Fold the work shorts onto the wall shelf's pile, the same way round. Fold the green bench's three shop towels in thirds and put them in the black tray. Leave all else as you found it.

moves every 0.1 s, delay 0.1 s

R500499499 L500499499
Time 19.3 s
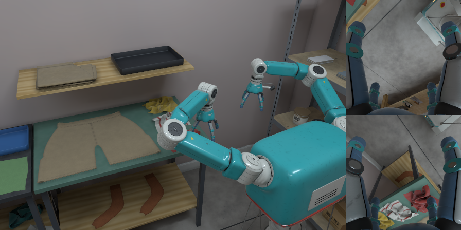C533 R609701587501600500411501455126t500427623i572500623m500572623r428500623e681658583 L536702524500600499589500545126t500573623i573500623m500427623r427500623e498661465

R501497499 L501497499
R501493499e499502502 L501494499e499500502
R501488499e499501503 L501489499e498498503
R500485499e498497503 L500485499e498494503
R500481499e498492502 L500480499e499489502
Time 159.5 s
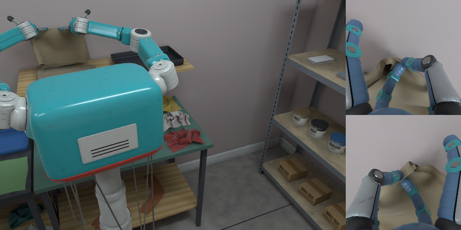C533 R370613642455527585513596476000t500491621i575500622m500505619r424500622e464609576 L319613623468527591491404525000t500505620i576500622m500495619r424500621e320602504

hold
hold
L501497498
hold
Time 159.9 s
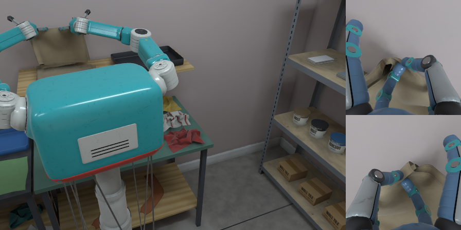C533 R370613642455527585513596476000t500491621i575500622m500505619r424500622e464609576 L319613623468527591491404525000t500505620i576500622m500495619r424500621e320602504

hold
hold
hold
hold
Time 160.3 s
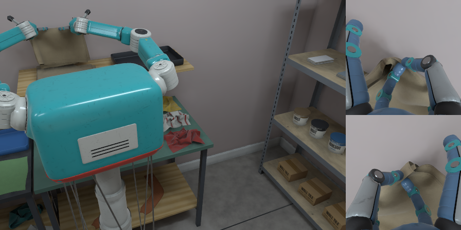C533 R370613642455527585513596476000t500491621i575500622m500505619r424500622e464609576 L319613623468527591491404525000t500505620i576500622m500495619r424500621e319602504

hold
hold
hold
hold
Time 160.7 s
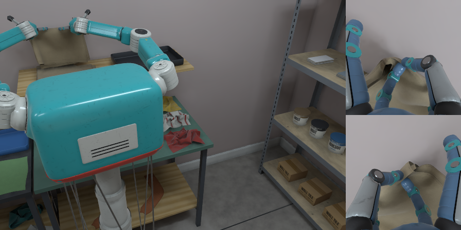C533 R370613642455527585513596476000t500491621i575500622m500505619r424500622e464609576 L319613623468527591491404525000t500505620i576500622m500495619r424500621e319602504

hold
hold
hold
R501501497 L502501497
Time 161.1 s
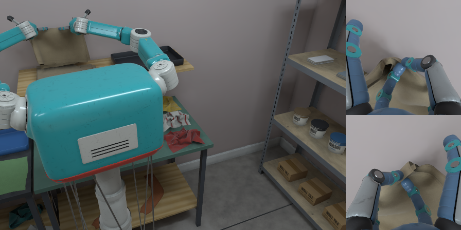C533 R370613642455527585513596476000t500491621i575500622m500505619r424500622e464609576 L319613623468527591491404525000t500505620i576500622m500495619r424500621e319602504

R502504494499501500500 L502505494499500500500
R504506491498501499500 L503508491497500499500
R505507488497501498500 L504508488497500499500
R506507485497501498500 L506507485497500499500
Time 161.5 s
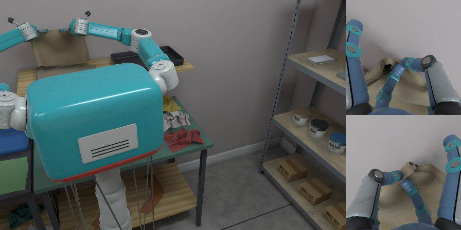C533 R371615640455528585513596475000t500491621i575500622m500505619r424500622e465610577 L320615621468529590490404527000t500505620i576500622m500495619r424500621e318602503

R507505483497501499500 L507505484497500499500
R507504483497501499500 L507504483497500499500
R507503483497501498500 L507504483497500499500
R507503483497502498500 L506504483497500499500e493494491
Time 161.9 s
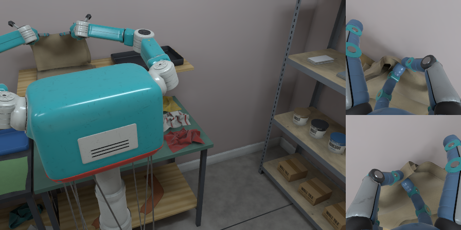C533 R374619632457534584515594470000t500491621i575500622m500505619r424500622e468610578 L323619614468534589489406532000t500505620i576500622m500495619r424500621e313602499

R506503483497502498500 L507504483497500499500
R506503483497501499500 L507504482497500499500
R506503483497501499500 L507504483496500499500
R505502487497501499500 L505502487497500499500
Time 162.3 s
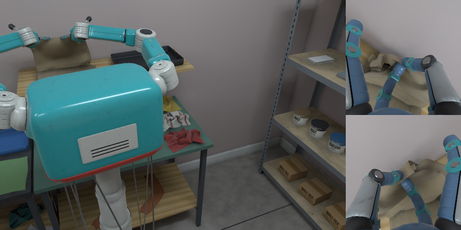C533 R376621625460539583516592465000t500491621i575500622m500505619r424500622e470610578 L325622606469538587487408536000t500505620i576500622m500495619r424500621e310600495

R504501491 L504500491
R502500495499500499500 L502500495499500499500
R501499498
hold
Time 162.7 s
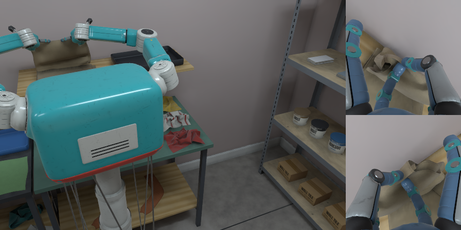C533 R377622623461541583517591463000t500491621i575500622m500505619r424500622e471610579 L327623603469541586486409538000t500505620i576500622m500495619r424500621e309600494

hold
hold
hold
hold
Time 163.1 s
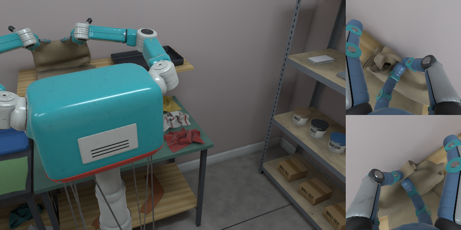C533 R377622623461541582518591463000t500491621i575500622m500505619r424500622e471610579 L327623604470541586486409539000t500505620i576500622m500495619r424500621e309599494

hold
R502500496 L501500496
R503503493 L502503493499500500500
R504506490499501499500 L504506490
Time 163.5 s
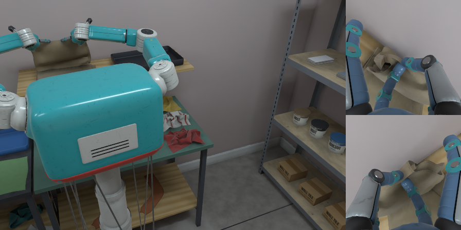C533 R377622622461541582517591463000t500491621i575500622m500505619r424500622e471610579 L327623603470541586486409539000t500505620i576500622m500495619r424500621e309600494

R505509487498502499500 L505508488498499499500
R505512485497501499500 L505510485497499499500
R506513484497501499500 L506512484497500499500
R507513483497502499500 L507513483497500499500
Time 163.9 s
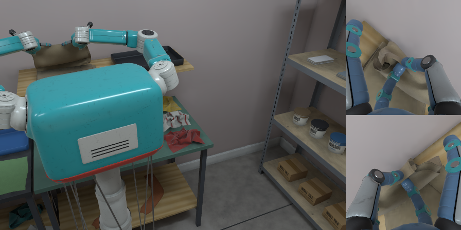C533 R379627617463544582518590459000t500491621i575500622m500505619r424500622e472613579 L329628598469544584485410542000t500505620i576500622m500495619r424500621e307601491

R507513482497502499500 L507512483497499499500
R506513482497502498500 L506512483497499499500t500487491e496501495
R506514483497502498500 L507513483497499499500e496501495
R506515484497501499500 L507514484497500499500e497501496
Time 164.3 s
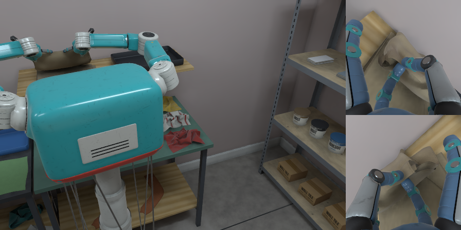C533 R382634609466549581519587455000t500491621i575500622m500505619r424500622e472615579 L332634591469548582483413545000t500505620i576500622m500496619r424500621e305602489

R506514485497501499500 L506515485497500499500
R506514485497501499500 L505515485497500499500
R506516485497501498500 L505515485497500499500
R506516485497501498500 L506515485497500499500
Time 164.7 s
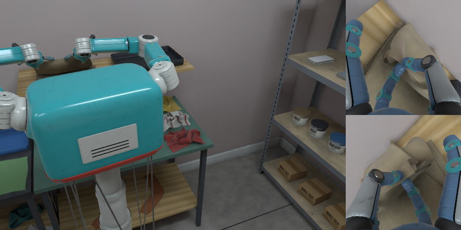C533 R384640604468552579519585451000t500491621i575500622m500505619r424500622e472618580 L334641585470552580482415549000t500505620i576500622m500496619r424500621e304603488

R506515485497501499500 L506515486497500498500
R505514487497501499500 L505513487497500498500
R504512489497501499500 L504511489497500499500
R503508491 L503509491
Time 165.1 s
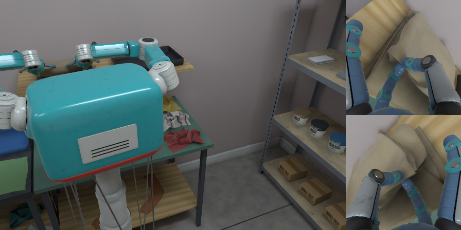C533 R387648598471557577520582447000t500491621i575500622m500505619r424500622e472622579 L336648579471557577480418553000t500506620i576500622m500496619r424500621e302606486

R503505493499501499500 L503505493499500500500
R502502496 L502501496499500500500
hold
hold
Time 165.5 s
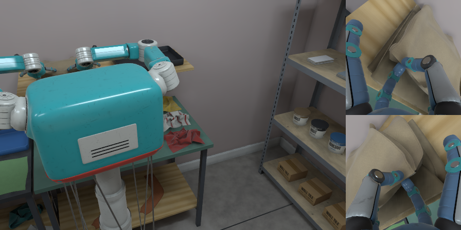C533 R387651595472558576520581445000t500491621i575500622m500505619r424500622e471623579 L337651577471558576480419554000t500506620i576500622m500496619r424500621e302607486

hold
hold
hold
R500499499
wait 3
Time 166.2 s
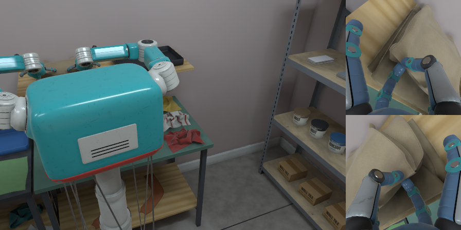C533 R387651596472558576520581445000t500491621i575500622m500505619r424500622e471623579 L337651577471558576480419555000t500506620i576500622m500496619r424500621e302607486

R502503493499500500500 L502504493499500499500
R503509488497500499500 L503509488497500499500
R503511486496500499500 L502511486497500499500e498501497
R502511486496500499500 L502512487496500499500
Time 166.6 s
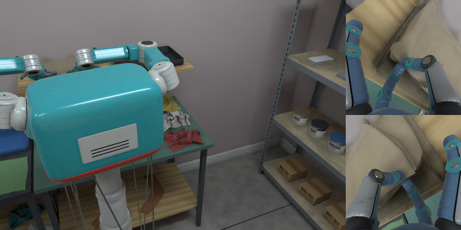C533 R388654593472561574521579443000t500491621i575500622m500505619r424500622e471624579 L337654574472560575479420557000t500506620i576500622m500496619r424500621e301607485

R502513488496500498500 L503513488495500498500
R502514490496500498500 L503514490495500498500
R502508494497500499500 L501508494
Rm500481486
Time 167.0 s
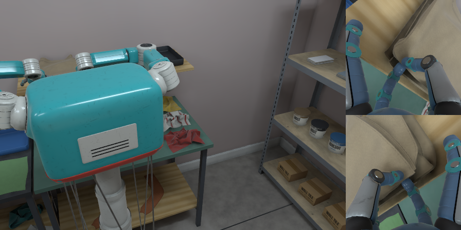C533 R389660588474565571523576439001t500491621i575500622m500506619r424500622e470627579 L338660570474566571477425561000t500506620i576500622m500496619r424500621e300608485

hold
hold
Rt500516490
hold
L500499499
Rm500480485
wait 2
Rt500513492m500484489 Lt500489492i502500499m500518487r499500500
Rt500510494m500488492 Lt500495497i509500495m500508495r491500496
Rt500508495i502500499m500490493r499500499 Lt500506502i515500491m500494502r487500493
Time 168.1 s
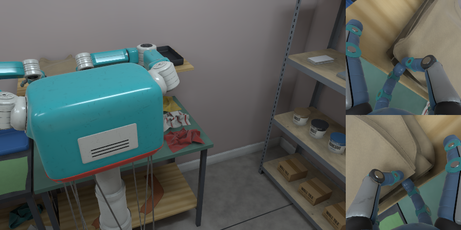C533 R389660588474566570523575438001t500491621i575500622m500506620r424500622e470627579 L338660569474566571477425562000t500506620i576500621m500496619r423500621e300609484

R500499499t500503498i509500495m500497498r491500495 L501498499t500510503i515500491m500489504r486500491
R500498499t500493501i514500492m500509502r484500490 Lt500514503i512500492m500484504r490500493
Rt500490502i517500490m500513503 L501497498i508500494m500487503r492500493
R501497498t500487502i515500490m500515503r489500492 L501496497t500507501i505500496m500491501r494500495
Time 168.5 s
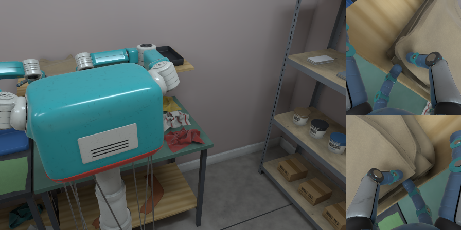C533 R389660588474566570523575438007t500488621i584500617m500509621r414500616e470627579 L338660569474566570477425562019t500517623i592500612m500485623r409500613e300609484

R502496497t500488501m500515503r492500494 L501496497t500503500m500495500
R503495495t500494500m500516503 L502495495t500502500m500497500
R504494492t500498500m500513502 L504493491
R505489487m500504500r499500499 L505489487t500502500m500498500
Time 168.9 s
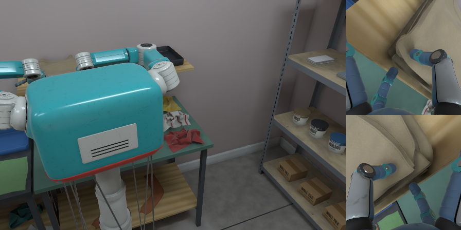C533 R389659587474566570523575438035t500476623i596500609m500524623r404500609e470627579 L339659568474566570477425562031t500522623i596500609m500478623r404500609e300608484

R506484482m500498500 L507485482
R508477479t500499500m500497500e497481500 L508478479t500502500m500498500e499484491
R509471476m500498500e496466500 L509471476m500498500e499478488
R509465476t500498500m500501500e497455498 L510465475t500502500m500497500
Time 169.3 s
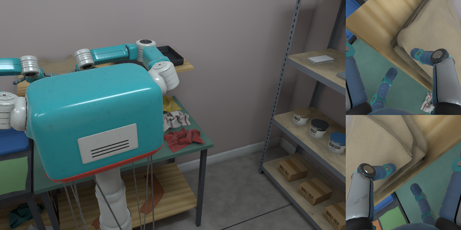C533 R392651579473566570523575438036t500476623i596500609m500525623r404500609e469622579 L341651560473566571477425561034t500524623i596500609m500477623r404500609e299604481

R509461476m500501500e498446494 L509461476m500498500
R508461479t500498500m500502500e501444491 L508462479t500502500m500498500
R507464482e502450488 L507465482
R505470487e504461489 L506471487
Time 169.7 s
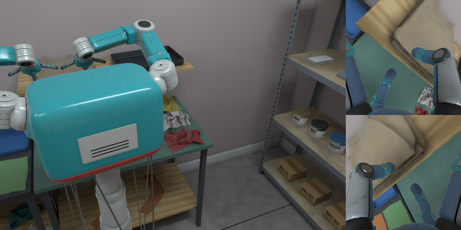C533 R396636570473566571523575439039t500474623i596500609m500526623r404500608e468600576 L345636551474566571477425561039t500526624i596500609m500474623r404500609e299594475

R503479492e504474492 L504479492
R502489496e502486495 L502488496
hold
R500498499
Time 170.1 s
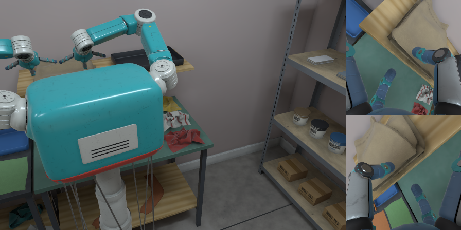C533 R397628567474566571523575438040t500473623i596500609m500527623r404500608e470588572 L346628548474566571477425561040t500526624i596500609m500474623r404500609e300588471

L500499499
hold
B498500495
B491500482
B483500464
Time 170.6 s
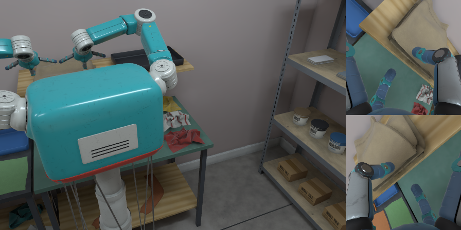C533 R397628567474566571523575438040t500473623i596500609m500527623r404500608e472588570 L347629548474566571477425562040t500526624i596500609m500474623r404500609e301588472

R504497496 L504497496 B477500450
B473499440
B473497436
R500500501 B476496437
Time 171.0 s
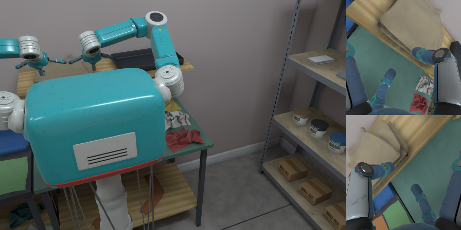C533 R414628559483566573515575436040t500473623i596500609m500527623r404500608e488588554 L361628547483566574485425564040t500526624i596500609m500474623r404500609e305588479

B482495443
B490494458
B497493474
B500492482
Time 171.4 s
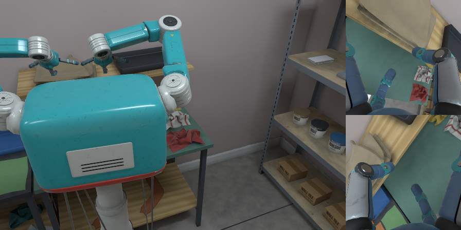C533 R425628555491566575508575435040t500473623i596500609m500527623r404500608e497588544 L372628548490566575491425565040t500526624i596500609m500474623r404500609e309588485

R498499501 B500492482
R499498498 B500491477
B500491470
B501490464
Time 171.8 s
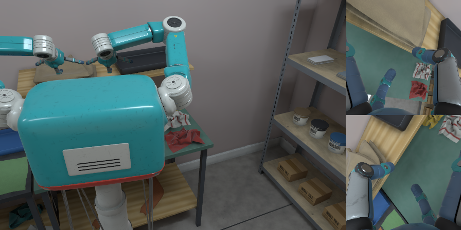C533 R430628556495566575505575434040t500473623i596500609m500527623r404500608e502588540 L377629552495566575495425566040t500526624i596500609m500474623r404500609e311588492

B501489456
R501500502 B501488451
B502487444
B503485440
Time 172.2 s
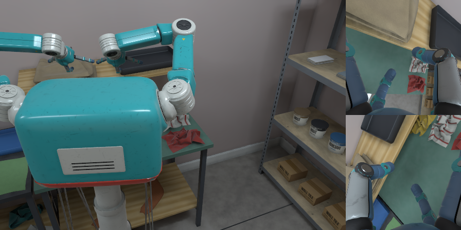C533 R445628555506566575495575434040t500473623i596500609m500527623r404500608e515588528 L391628560506566575505425566040t500526624i596500609m500474623r404500609e318588513

L501499500 B503483438
B503481433
R501499500 B503479428
B504477428
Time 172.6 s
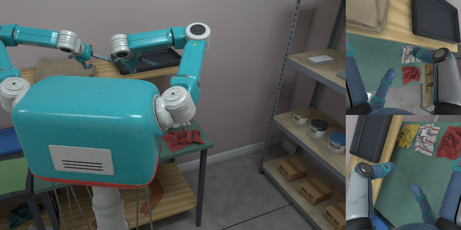C533 R465628552521566572482575437040t500473623i596500609m500527623r404500608e528588510 L413628567521566572518425563040t500526624i596500609m500474623r404500609e333588537

B504475428
B504472430
B503470430
L500499499 B503468428
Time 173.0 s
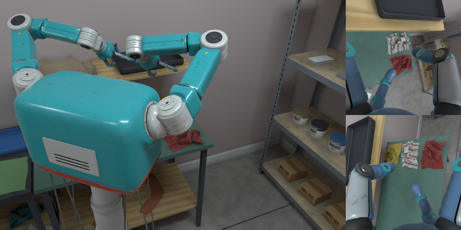C533 R487628544538566565467575443040t500473623i596500609m500527623r404500608e539588488 L441628571538566565533425557040t500526624i596500609m500474623r404500609e355588561

B503465427
R501499499 B502463430
B502460436
B502457437
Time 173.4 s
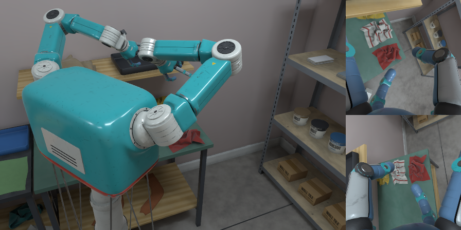C533 R506628532552566555455575452040t500473623i596500609m500527623r404500608e543588469 L467628569552566555545425548040t500526624i596500609m500474623r404500609e378588577

B502454443
B501452446
B500449450
B500447454
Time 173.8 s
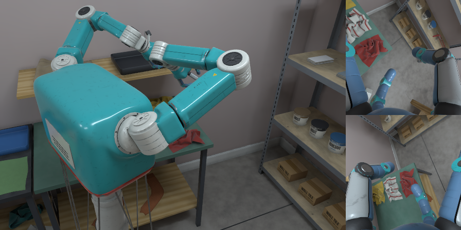C533 R523628516563566541445575464040t500473623i596500609m500527623r404500608e544588446 L494628561563566541555425536040t500526624i596500609m500474623r404500609e409588590

B500444460
B500442464
B499440469
R500499500 B498438475
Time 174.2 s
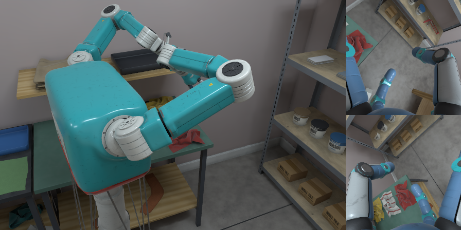C533 R534628499570566527439575476040t500473623i596500609m500527623r404500608e540588425 L515628550570566527561425524040t500526624i596500609m500474623r404500609e442588596

B498436482
B497435489
B497433496
B496433492
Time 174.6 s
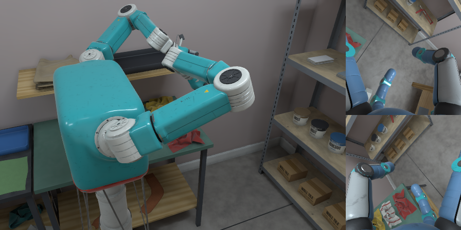C533 R539628492572566521437575482040t500473623i596500609m500527623r404500608e538588419 L524629544572566521563425519040t500526624i596500609m500474623r404500609e451588596

B496433488
hold
B503434483
B515433487
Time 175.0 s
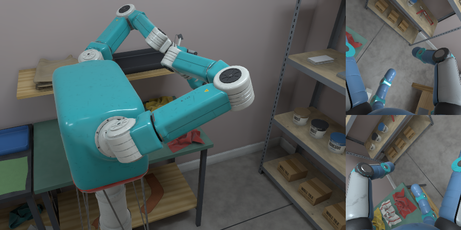C533 R538628492572566521437575482040t500473623i596500609m500527623r404500608e538588419 L523628544572566521563425519040t500526624i596500609m500474623r404500609e451588596

B530434511
B540436523
R501500506 L501500506 B548437523
B555438523
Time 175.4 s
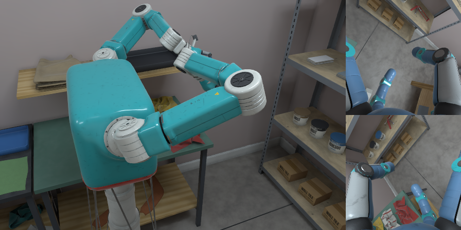C533 R552628489573566516436575486040t500473623i596500609m500527623r404500608e547588416 L540628541573566517564425515040t500526624i596500609m500474623r404500609e471588598

B562440523
B566441523
L502501502 B567442523
B566443523
